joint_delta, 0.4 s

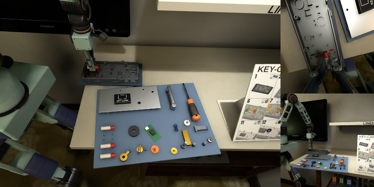R joints -7 25 56 134 -36 37 81, 215 278 75, 0 0 -100, 17 -99 0, 13. Torso joints 308. Base. Camera 506 -229 613, -7 59 -81, 99 16 3

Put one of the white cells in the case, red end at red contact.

R420541460481451487583497
